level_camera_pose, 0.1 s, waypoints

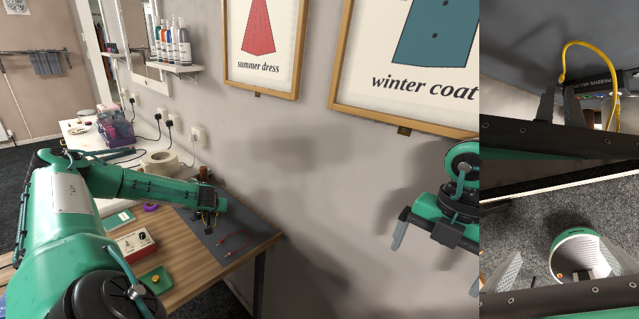R 348 365 300, 0 100 0, 61 0 -79, 110. L -89 599 747, 11 74 66, -99 0 17, 14. Camera 632, 0 45 89, 100 0 0
R587591325500600500561500421110 L478650437511574566401500517014

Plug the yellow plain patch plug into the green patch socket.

L478651437510574566401500515014
